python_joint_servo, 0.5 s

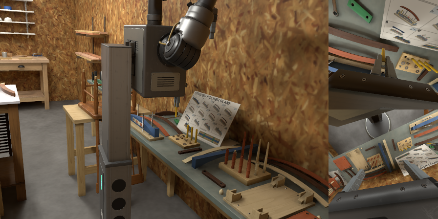R joints 154 -1 -98 103 -58 59 -152, 314 38 654, 0 0 -100, 0 100 0, 110. L joints 91 70 -122 97 -60 -3 -50, 411 540 182, 0 -1 -100, 25 -97 1, 10. Torso joints 895. Base. Camera -338 -1168 667, 35 90 -27, 94 -35 5
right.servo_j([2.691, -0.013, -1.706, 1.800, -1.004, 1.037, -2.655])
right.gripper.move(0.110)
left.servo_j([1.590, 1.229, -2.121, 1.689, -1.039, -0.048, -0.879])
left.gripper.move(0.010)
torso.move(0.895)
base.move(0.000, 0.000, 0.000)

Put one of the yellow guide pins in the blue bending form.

left.servo_j([1.593, 1.238, -2.120, 1.661, -1.044, -0.038, -0.919])
left.gripper.move(0.000)
